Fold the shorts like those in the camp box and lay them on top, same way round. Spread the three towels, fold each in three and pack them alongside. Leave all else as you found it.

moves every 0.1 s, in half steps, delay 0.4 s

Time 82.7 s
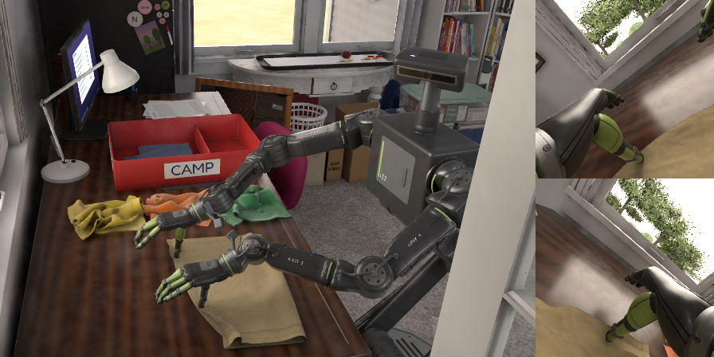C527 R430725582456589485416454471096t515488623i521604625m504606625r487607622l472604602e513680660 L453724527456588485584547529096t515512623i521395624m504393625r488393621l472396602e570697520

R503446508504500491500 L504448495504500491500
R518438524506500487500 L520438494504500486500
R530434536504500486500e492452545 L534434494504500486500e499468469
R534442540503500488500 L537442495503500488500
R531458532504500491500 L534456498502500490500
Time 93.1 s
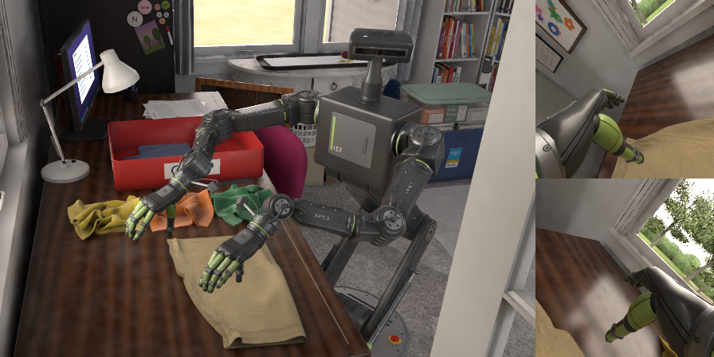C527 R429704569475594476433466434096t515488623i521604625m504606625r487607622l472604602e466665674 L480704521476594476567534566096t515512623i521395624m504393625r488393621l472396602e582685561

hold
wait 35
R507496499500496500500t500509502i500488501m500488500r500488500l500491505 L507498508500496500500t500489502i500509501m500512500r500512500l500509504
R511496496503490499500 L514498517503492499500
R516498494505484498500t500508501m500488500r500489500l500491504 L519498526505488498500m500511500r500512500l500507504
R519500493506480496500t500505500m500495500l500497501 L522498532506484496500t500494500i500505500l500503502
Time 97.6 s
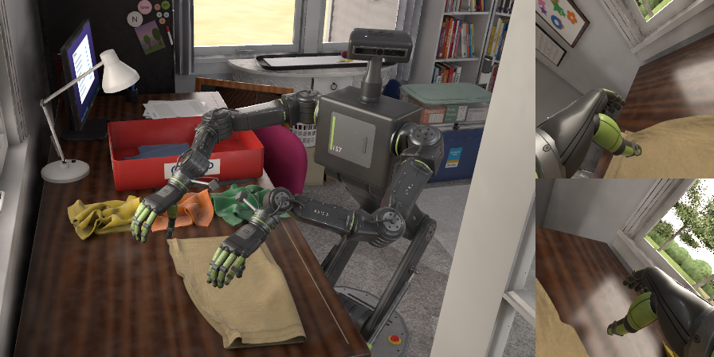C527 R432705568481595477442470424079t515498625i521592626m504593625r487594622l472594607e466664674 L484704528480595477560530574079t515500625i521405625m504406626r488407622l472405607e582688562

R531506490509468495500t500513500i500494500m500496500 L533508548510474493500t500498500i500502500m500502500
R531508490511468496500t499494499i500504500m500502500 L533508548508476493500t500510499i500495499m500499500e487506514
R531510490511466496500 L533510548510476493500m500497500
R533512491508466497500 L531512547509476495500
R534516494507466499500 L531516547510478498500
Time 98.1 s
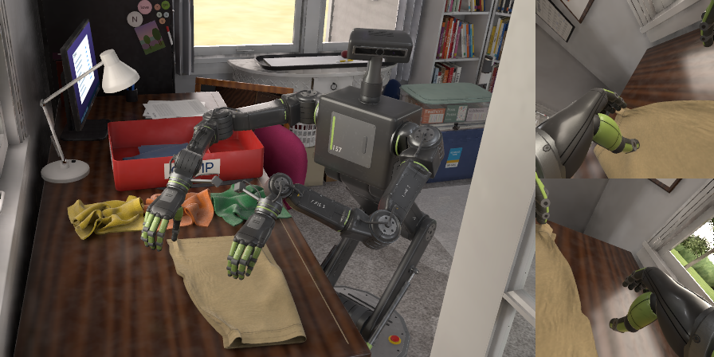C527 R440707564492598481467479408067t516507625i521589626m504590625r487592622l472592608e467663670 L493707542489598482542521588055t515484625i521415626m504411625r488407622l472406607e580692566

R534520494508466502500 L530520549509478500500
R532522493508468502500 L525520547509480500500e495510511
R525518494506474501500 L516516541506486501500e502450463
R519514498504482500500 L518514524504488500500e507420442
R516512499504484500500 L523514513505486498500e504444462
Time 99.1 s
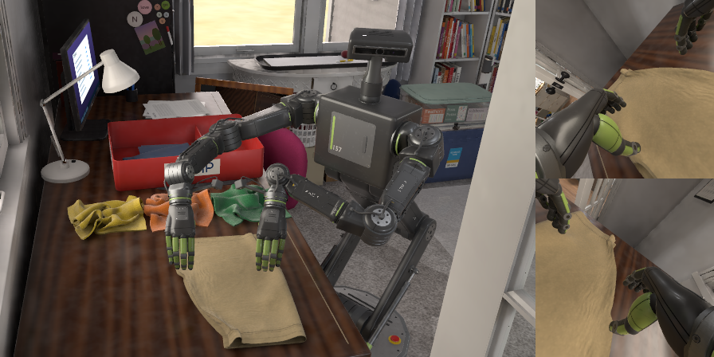C527 R454716561501600493516493401075t514502624i521592626m504592625r487592622l472592608e474668658 L506716562497600493510508599075t515498624i521408625m504408625r488407622l472406607e579686564

R511508501502490501500 L508508512503494499500e494488499
hold
L503498503
hold
hold
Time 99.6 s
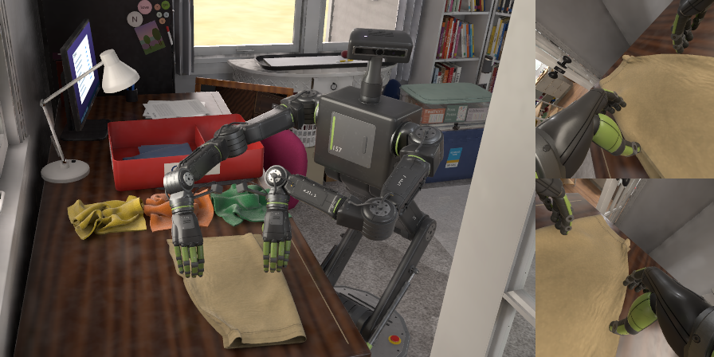C527 R458720560502600498531497405075t514502624i521592626m504592625r487592622l472592608e478669651 L509720569498600497499503600075t515498624i521408625m504408625r488407622l472406607e578680562

hold
hold
R503496503
hold
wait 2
R504504502 L500506500
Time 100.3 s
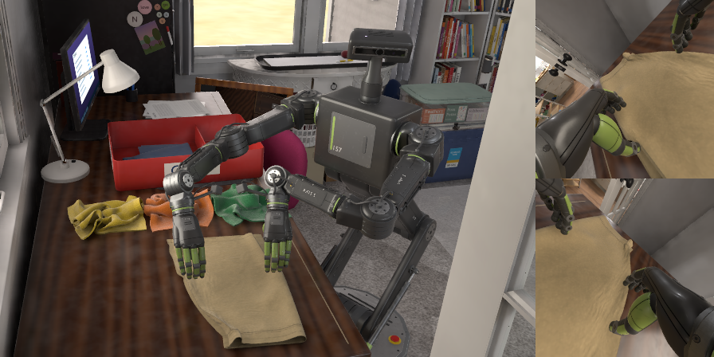C527 R459721560503600498533497406075t514502624i521592626m504592625r487592622l472592608e478669651 L510721569498600497498502600075t515498624i521408625m504408625r488407622l472406607e577680562

R504512502 L500514500e498496499
R504524502 L497522501e496490498
R505530503 L498528499e496488498
R507534503 L498532499e496488498
R505532503 L498532499e495496502
R505526503 L497526501
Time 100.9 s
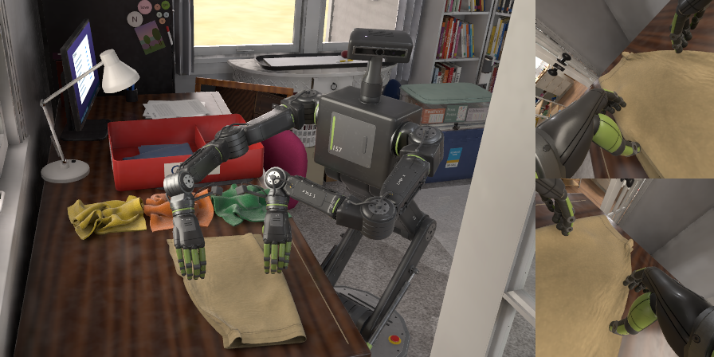C527 R459722560503600498533497406075t514502624i521592626m504592625r487592622l472592608e479670651 L509723569498600498499502600075t515498624i521408625m504408625r488407622l472406607e577680562

R505516504 L499518502
R503506503t501500500
L502508501
hold
hold
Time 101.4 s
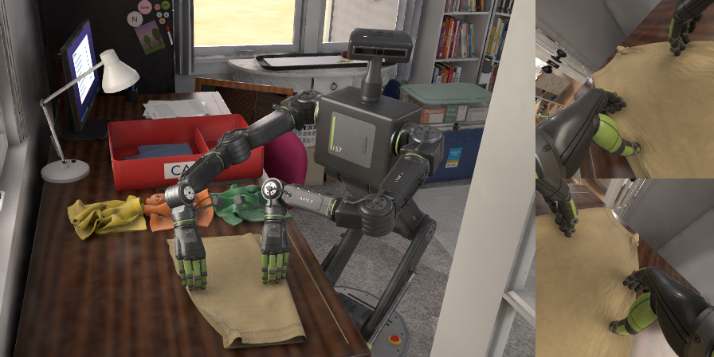C527 R459731561503600498533497406075t514501624i521592626m504592625r487592622l472592608e480674650 L508731569498600497498503600075t515498624i521408625m504408625r488407622l472406607e576678562

Rt502506501i500497500m500495500r500495500l500497501 Lt501495500i500505500m500505500r500505500l500505502
Lt501491500m500502500r500507500l500506502
Rt501505500 Lt502482500i500509501m500505500
Rt501502500i500501500m499500500r500497500l500499500 Lt502475499i500512500m500507500r500505500l500504500
Rt501509500i500497500m500498500r500496500l500499500 Lt502476499i500512500m500508500r500504500l500504500
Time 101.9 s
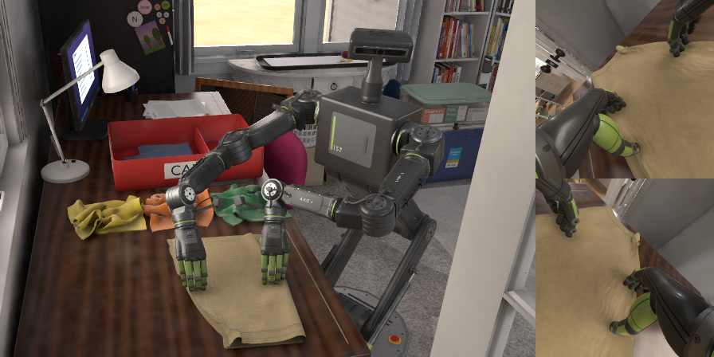C527 R460731561502600498533497406075t514501624i521592626m504592625r487592622l472592608e481674649 L508731569498600498498502600075t514498624i520408625m504408625r488407622l472406608e576678562

Rt502518500i500492500m500495500l500499499 Lt501484498m500508499r500506500l500506500
Rt502524499i500488500m500493499l499500499 Lt501492499i500506500m500507500r500507500
Rt502523498i500489499m500492499r500496500l499500499 Lt500501500i500502500m500505500r500504500l500503500
R504506502t502520497i500489499m500490499r500493500l499496498 Lt500509501i500499500m500501501r499500500l500499500
Rt501511498i500491499m500490500r500489500l499493498 Lt499513501i500496500m500499501r500497500l500497500
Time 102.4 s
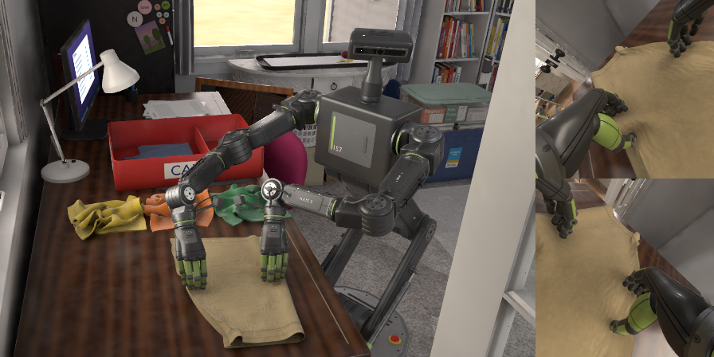C527 R459731561502600498533498405065t514506624i521587626m504587625r488585622l474584611e481674649 L508731569498600498498502600042t515476624i520422625m504416625r488417622l472416609e576678562

Rt500503500i500494500m500492500r500489500l499492498 Lt499513501i501495500r500497500
Rt499499501m500494500r500491500l499493499 Lt499513501i501495500
Rt499498501m500496500r500493500l500494500 Lt500512501i501496500
Rt499497501m500497500 Lt500511501i500497500
Rr500497500l500497500 Lt500501500i500504500m500504500r500504500l500504500
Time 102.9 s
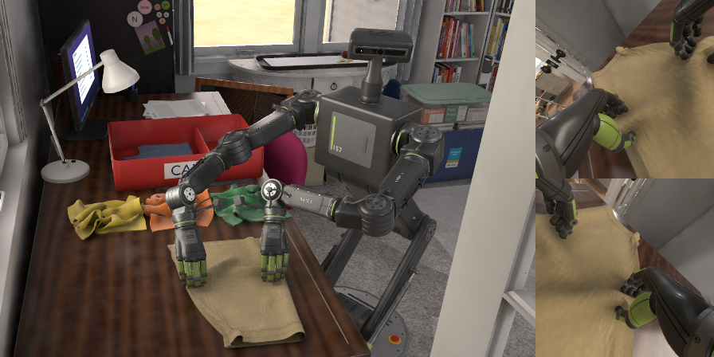C527 R460732561502600498533497406029t516529622i521572625m504574625r488574622l473575609e481674650 L508731569498600497498503600047t515482624i521421625m504419625r488419622l472416610e576678562

Rt500495501i500501500m500500501r500501500l500501500 Lt501491500m500502500r500506500l500506500
Rt500492501i500504500m500504500r500506500l500507500 Lt501481497i499509499m500504499
Rt499490501i500505500m500506500r500510500l500510500 Lt502475496i499510499m500505499
Rt499490501i500505500m500506500l500509500 Lt502478496i499510499m500507499r500503500l500503500
Rt499490501i500504500m500505500 Lt501488497i500508499m500507499r500505500l500505500
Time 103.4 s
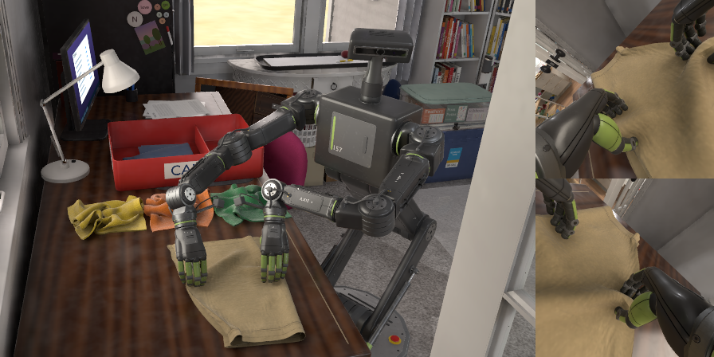C527 R460731561502600498533497406028t516527623i521571625m504570625r488567622l472569609e481674650 L508731569498600498498502600053t515488624i521420625m504420625r488421622l472419610e576678562

Rt500490501 Lt500498500i500505499m500506500r500506500l500506500
Rt500491501m500503501 L503506503t499503502i500503500r500505500l501506500
Rt500499501i500496501m500497501r500495500l500496500 Lt499503502i500503500r500504500
R500506504t500503500i500496500m500496500 Lm500503500l500503500
Rt500504500i500495500m500495500l500496500 Lt499502501m500504500r500503500l500502500
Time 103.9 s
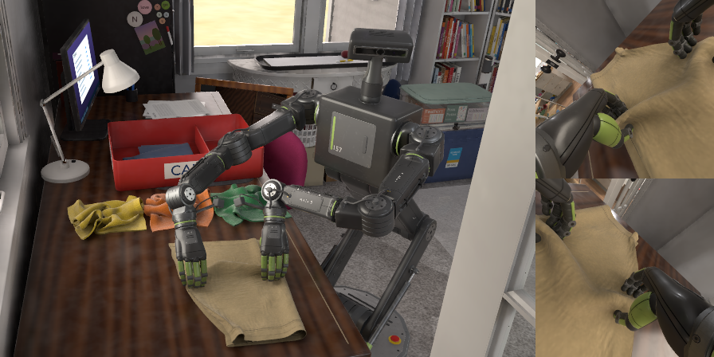C527 R460731561502600498533497406041t515520624i521577625m504577625r487577622l472579609e481674650 L508731569498600497498503600023t517465621i521429624m504425624r488427622l472425609e576678562

Rt500506499m500498499r500496500l500495500 Lt499504501i500502500l500502500
Rt501514498i500494499m500497499 Lt499505501i500501500m500502500r500502500
Rt502522495i500491498m500495499r500497500 Lt499505501l500502500
Rt502521495i500490498m500494499r500498500l500498500 Lt499503501
Rt501516495i500492498m500494499r500497500l500497500 Lt500496500i500505500m501504500
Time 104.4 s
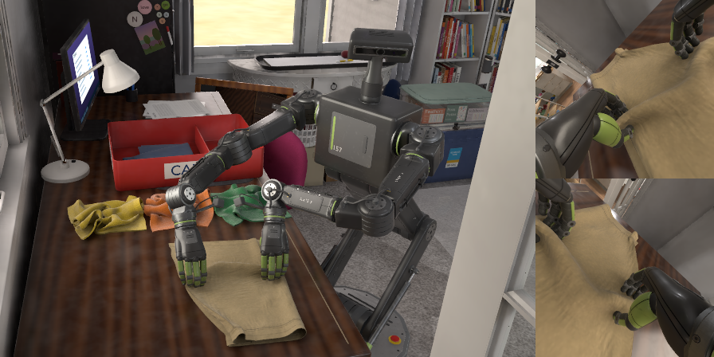C527 R460731561502600498533497406038t515520624i521573625m504574625r488572622l472575609e481674649 L508731569498600497498503600023t516467622i521430625m504428625r488433622l472431610e576678562

Ri500493499m500494499r500496500l500495500 Lt501488497i500509499m501506500
Rt500507498i500494499m500495499r500496500 Lt501485495i500510498m501507499r500501500
Ri500494499m500495500r500496500l500496500 Lt501485495i500510497m500507498r500503500l500502500
Rt500507499i500494499m500495500 Li500508498m500505499r500504500l500503500
Rt500507498i500493499r500497500l500497500
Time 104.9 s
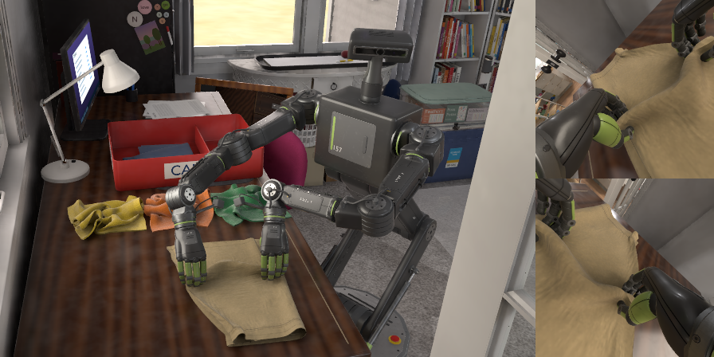C527 R460732561502600498533497406011t517540620i521564624m504568624r488567622l472569610e481674650 L508731569498600497498503600020t516467623i521432625m504430625r488433622l472433610e576678562

Rt500509497m500495499r500497500l501497500 Lm500504500
Ri500492498m500495499r500496500l501497500 L503506503t500492497i500508498r500502500l500501500
Rt500510497m501495499 Lm500505499l500501500
Rm501495499l500498500 Li500508498r500502500
Ri499492498m500495499r500497499 Lt500491497l500501500
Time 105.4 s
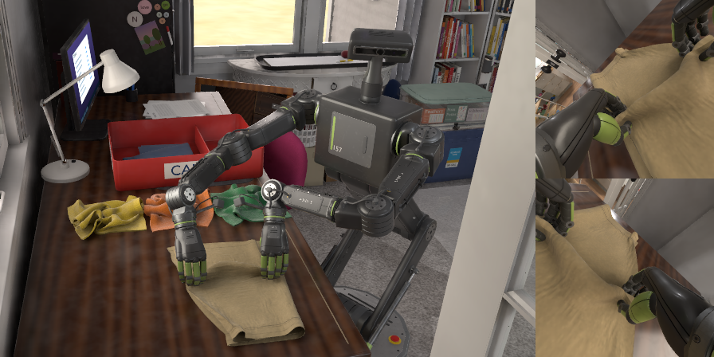C527 R460732561503600497533497406007t517541621i521561624m504565624r487563622l472564610e481674650 L508731569498600497498503600008t517458620i521436624m504434624r488437622l472435610e576678562

Rt500511496m500495499l500498500 Li499508498l500501500
Ri499491497m500494498r500497499 Li499509498m500505499r500502499
Rt500512495 Lt500491497l500501500
Ri500491497l500499500 Ll500501500
Lt500490496m500506498r500502500
Rr500498500 Li500510497l500501500
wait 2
R500502504 L503504503
R500498504r500498499 L503502503
R501492503 L503496503501500498500
R501484503499500502500 L505486504
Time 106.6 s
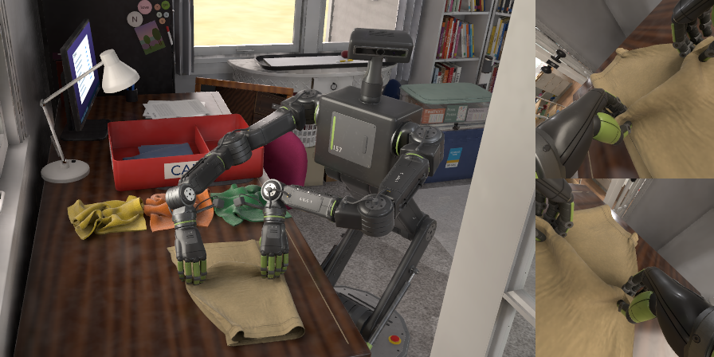C527 R460731561503600497533497406005t517541622i521560625m504562625r487559622l473559609e481674650 L508731569498600497498503600007t517458621i521437625m504436625r488439622l472439609e576678562

R501472503i499491497 L505474504499500497500r500502500l500501500e495480497
R501460503498502504500r501498500 L503462503t501489496e489460495
R503450503497502501500 L501452503496500498500e487448494
R502444505494502499500t501512495m500495498l500499500 L502446501494502499500r500502499e490444493
R502436505492502498500e480474519 L502436501494502499500i500510497m500504499e491432491
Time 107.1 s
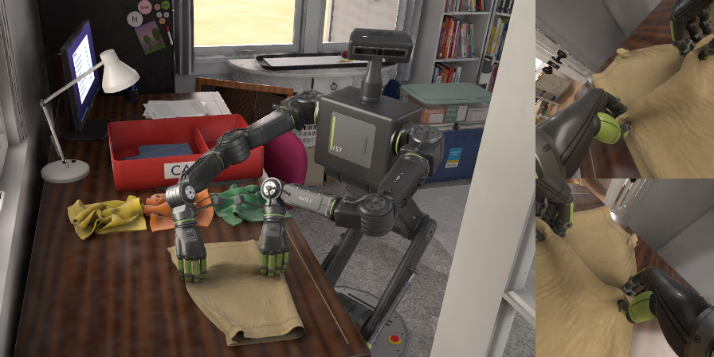C527 R460730561502600497533497406004t517541621i521560624m504561624r487559622l473559609e480674651 L508730569499600497498503600006t517458621i521438625m504438624r488439622l472439609e576678562

R499428506493504497500 L504430500494502499500e494420495
R498422508493504497500i500491497m500496499 L504422502493504501500
R500420509492502498500 L504420502491504500500t500488496i499510497m501504499r500502500l500501500
R499416511490506498500 L504418502489506499500e497394512
R500416515486510496500t501513495 L503416503487508500500t500488495e500368520
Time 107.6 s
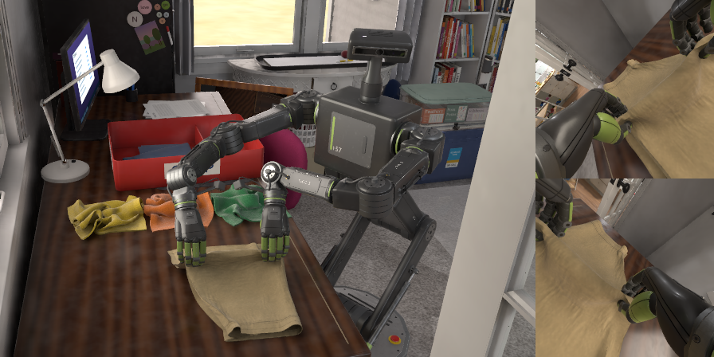C527 R459713561502600492530492405004t516541621i520560624m504560624r488558622l472558609e474667657 L508714569500600492500508600005t517458621i521438625m504438624r488441622l472440609e573659560

R499410522484512497500m501495498 L503408503482510501500t500487495i499511497m500505498r500502499e504388524
R497408525482512496500 L500408504482512501500l501501500e509414524
R496404527482512496500r500498499 L499406502481512502500e513414528
R495406529482512496500i499490497m500495498 L499404502481512502500i500512496m500505498r500502500e515430525
R495406531482514496500 L498406504481514502500l500501500e518444519
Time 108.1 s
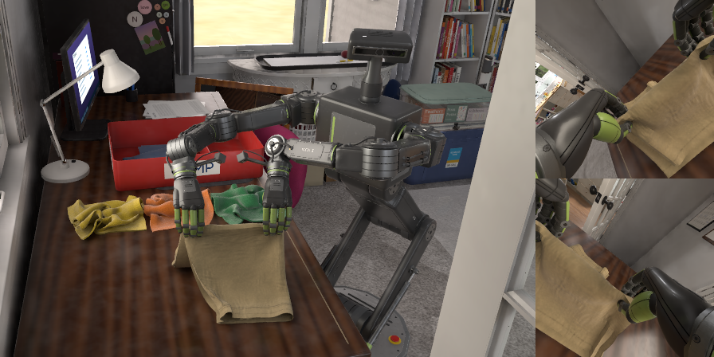C527 R459692564504598481524481405004t517541622i521560625m504561625r488558622l472558609e468660667 L508692569498598480507520598005t517458622i521438625m504439625r487441622l472440609e573634563

R494410532481516498500 L497410505483516503500e519454516
R491412533480516500500l500499500 L494412504482518505500e520458514
R489414537480518500500t501513495 L489414504481518507500e520462514
R489414539481520498500 L486414507481518507500e519464516
R486416540482518501500 L481416507480520506500e517468517
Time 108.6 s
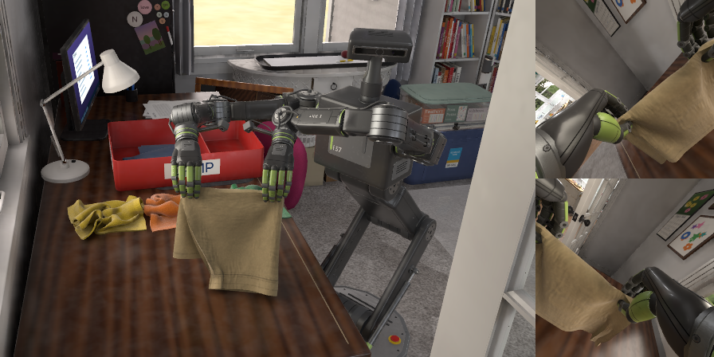C527 R457669570504594466512465407004t516541622i520560625m504560625r488557622l472558609e464655678 L507669569494594466517535592004t517458622i521438625m504439625r487442622l473442609e577618568

R487426538484516501500i500489496m500495498 L482424505482518505500e513474515
R487438532485514500500t501513495 L483438503487514505500t500486494e510480511
R491454524489512499500 L488454503489510504500
R494464517493508501500r500498500 L492466503492508503500
R499478511496504500500 L497478501
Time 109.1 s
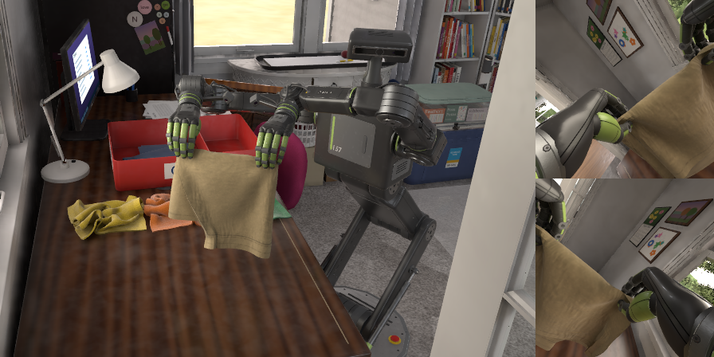C527 R453646580497586449497449414003t516542622i520560625m504560625r488557622l472557609e462649691 L502647570482586452530551581004t517458622i521438625m504439625r487443622l473442609e582607573

L502490501499502502500
hold
hold
R503498499
hold
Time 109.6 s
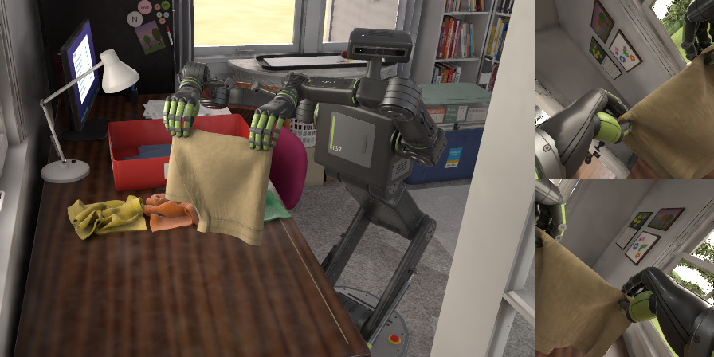C527 R450637585493582443490443419003t516542622i521560625m504560625r488556622l472557609e462647697 L498637571477582448535557575004t517458622i521438625m504439625r487443622l473442609e584604575

hold
L504498500
hold
hold
L504496500
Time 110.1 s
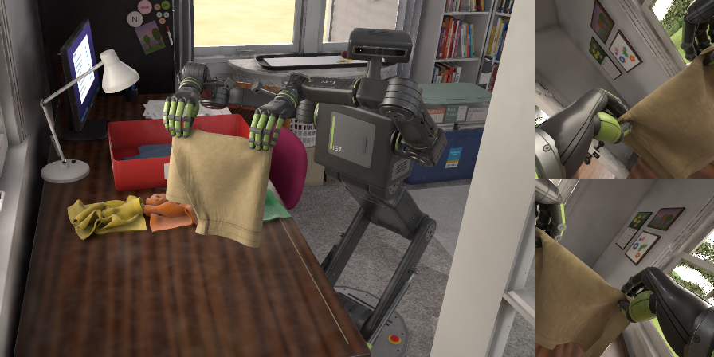C527 R450637585493582443490443419003t516542622i521560625m504560625r488556622l472557609e462647697 L498637571476582448535557574004t517458622i521438625m504439625r487443622l473442609e584604575

hold
hold
hold
hold
hold
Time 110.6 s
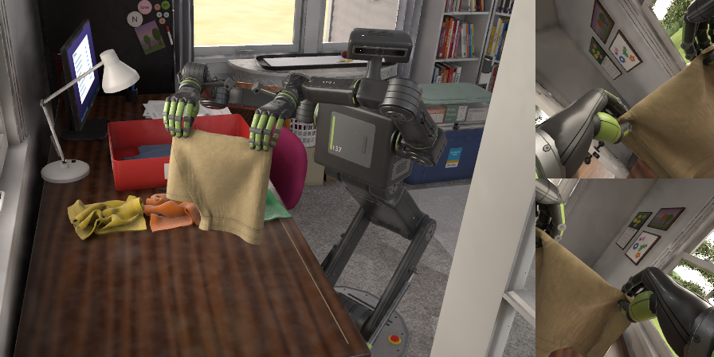C527 R450637585493582443490443419003t516542622i521560625m504560625r488556622l472557609e462647697 L498637571476582448535557574004t518458622i521438625m504439625r487443622l473442609e584604575

hold
hold
hold
hold
hold
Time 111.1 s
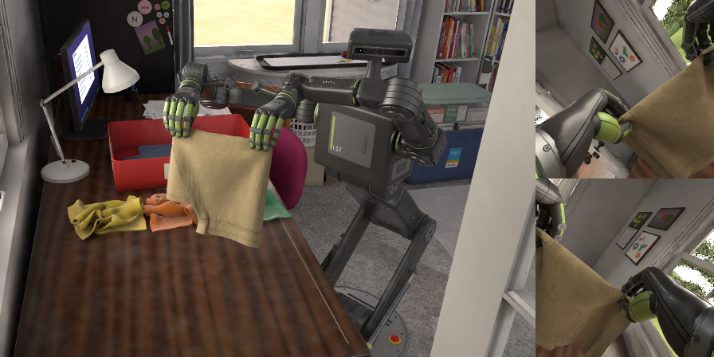C527 R450637585493582443490443419003t516542622i521560625m504560625r488556622l472557609e462647697 L498637571476582448535557574004t517458622i521438625m504439625r487443622l473442609e584604575

hold
hold
hold
hold
hold
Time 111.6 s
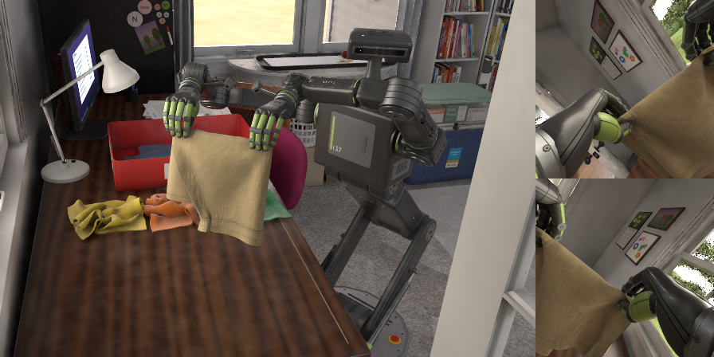C527 R450637585493582443490443419003t516542622i521560625m504560625r488556622l472557609e462647697 L498637571476582448535557574004t517458622i521438625m504439625r487443622l473442609e584604575

hold
hold
hold
hold
hold
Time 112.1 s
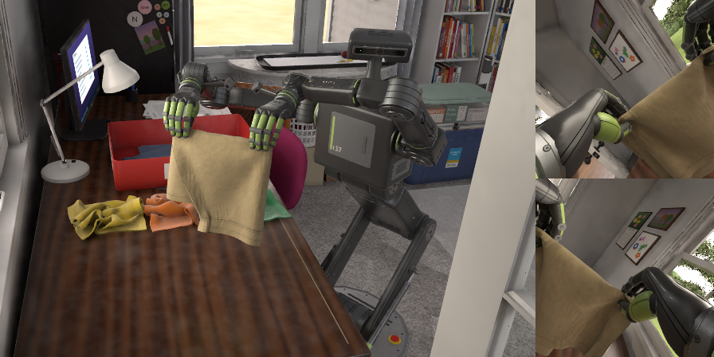C527 R450637585493582443490443419003t516542622i521560625m504560625r488556622l472557609e462647697 L498637571476582448535557574004t518458622i521438625m504439625r487443622l473442609e584604575

hold
hold
R499492506497504501500 L499492502497502501500
R495486511495508502500 L494486504494506504500
R490478517492510503500 L487480505493510506500
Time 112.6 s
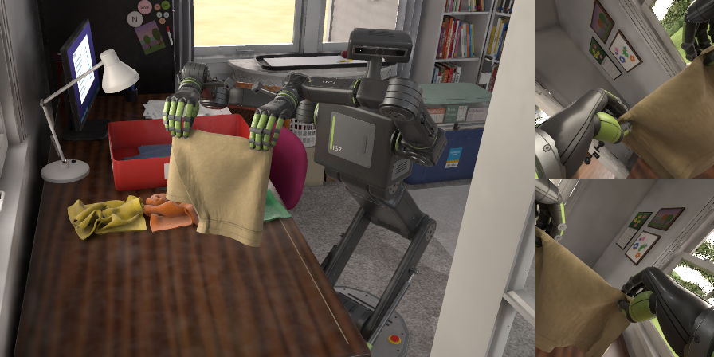C527 R450637585493582443490443419003t516542622i521560625m504560625r488556622l472557609e462647697 L498637571476582448535557574004t517458622i521438625m504439625r487443622l473442609e584604575

R485472522490514502500 L482474505493512506500
R480466528488518503500 L475466506490516507500
R478462534487522505500e503492532 L472462509488518508500
R479464532488520503500e504490530 L472464507488518508500
R482470525489516504500 L478470505490514508500
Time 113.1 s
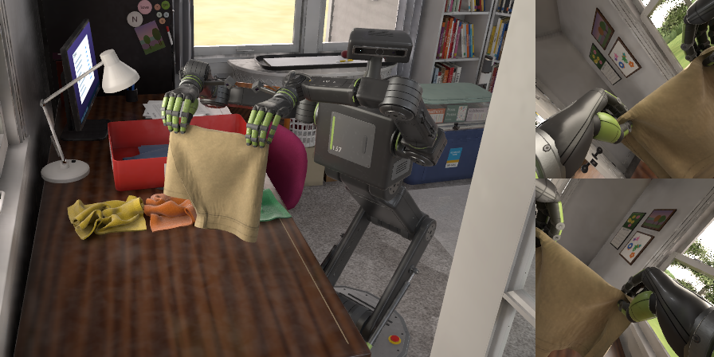C527 R447633588488579440485438423003t516542622i521560625m504560625r488556622l472557609e462647701 L495634571470579446538561570004t518458622i521438625m504439625r487443622l473442609e584603575

R488478516492512503500 L486478502493510506500
R492484512495510502500 L491486500494508504500
R497490507 L497490501
hold
hold
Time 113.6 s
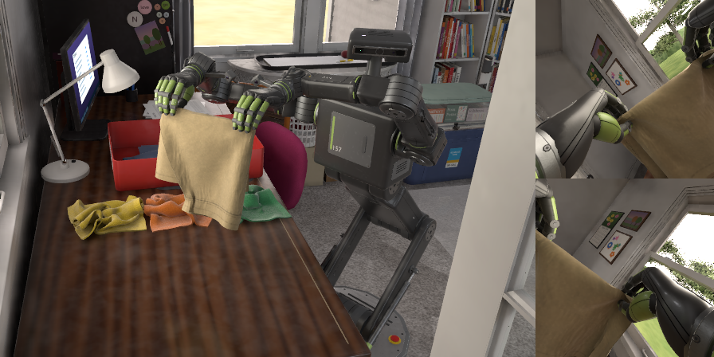C527 R441625595475572435475430433003t516542622i521560625m504560625r488556622l472557609e462645708 L487626573459572444543569558004t518458622i521438625m504440625r487443622l473442609e584603576

hold
hold
hold
hold
B500500498
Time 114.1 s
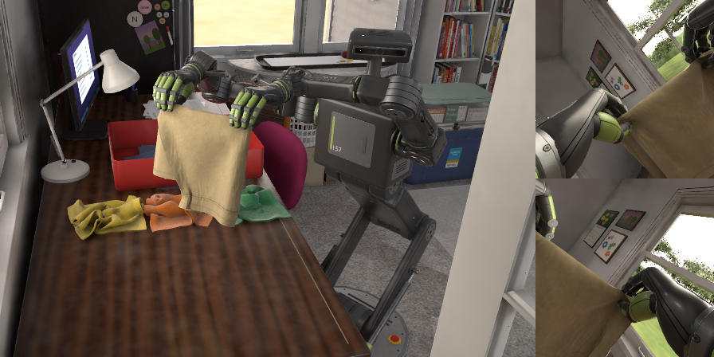C527 R440625595474571435474429434003t516542622i521560625m504560625r488556622l472557609e462645708 L486625573457571444543571556004t518458622i521438625m504440625r487443622l473442609e584603576

B500500492
B500500482
L504498500 B500500470
B501500459
B501500450
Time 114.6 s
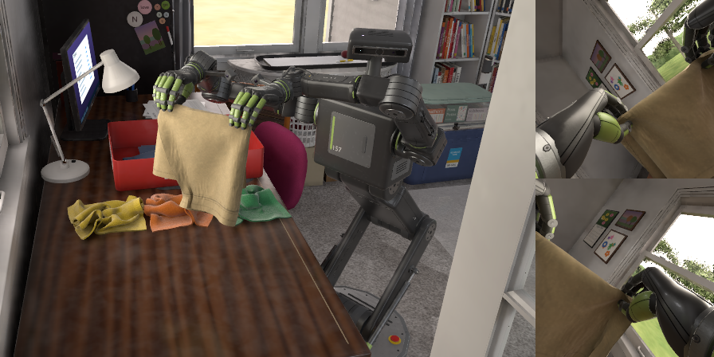C527 R440625596473571435474429434003t516542622i521560625m504560625r488556622l472557609e462645709 L485625574457571444544571556004t518458622i521438625m504440625r487443622l473442609e584603576

B501499442
B500499435
B500499430
B501500425
B501500421
